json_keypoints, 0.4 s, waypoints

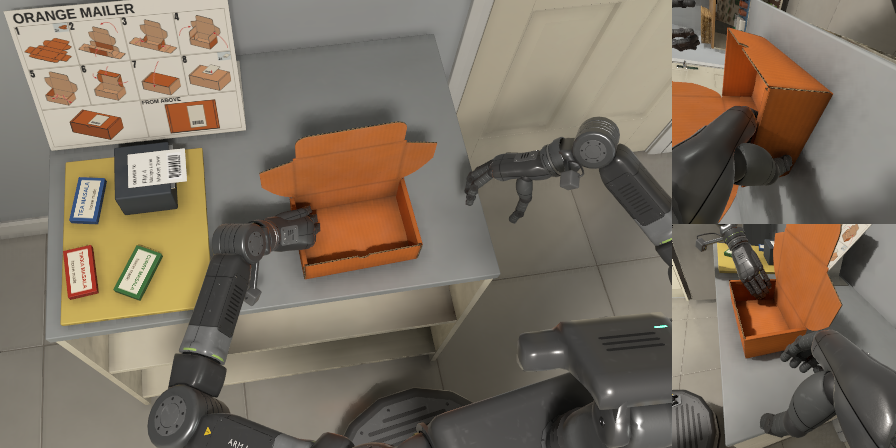R 430 -173 942, -30 29 -91, 70 72 0, 70, tips 15 4 124, 21 90 125, 4 89 125, -13 90 122, -28 92 108. L 540 192 829, 55 -4 -83, 21 97 9, 5, tips 13 -49 122, 20 -69 125, 4 -68 125, -13 -66 121, -27 -67 109. Base. Camera 7 297 2048, 39 -15 -91, -30 -95 2
{"right": {"points": [466.5, -208.4, 1050.8, 398.6, -205.3, 942.1, 461.3, -140.8, 942.0], "thumb": [15.1, 4.4, 124.2], "index": [21.3, 89.6, 125.4], "middle": [3.7, 89.3, 125.0], "ring": [-12.8, 89.8, 121.7], "little": [-27.8, 92.1, 108.2]}, "left": {"points": [473.8, 196.9, 928.8, 542.5, 203.5, 829.9, 537.4, 179.5, 827.8], "thumb": [13.2, -48.8, 122.3], "index": [20.5, -69.4, 124.9], "middle": [3.9, -67.5, 125.2], "ring": [-12.5, -65.7, 121.1], "little": [-27.4, -66.5, 108.9]}, "base": [0.0, 0.0, 0.000]}

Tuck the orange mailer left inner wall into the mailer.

{"right": {"points": [466.8, -208.2, 1050.4, 398.8, -205.3, 941.7, 461.8, -140.5, 941.6], "thumb": [15.2, 4.1, 124.2], "index": [21.3, 89.8, 125.4], "middle": [3.7, 89.5, 125.0], "ring": [-12.7, 89.9, 121.7], "little": [-27.8, 92.1, 108.3]}, "left": {"points": [474.7, 197.7, 930.1, 543.6, 207.4, 831.2, 537.4, 178.1, 828.5], "thumb": [12.9, -45.2, 122.8], "index": [20.3, -71.6, 125.0], "middle": [3.8, -69.7, 125.2], "ring": [-12.6, -69.0, 121.5], "little": [-27.3, -69.6, 108.9]}}
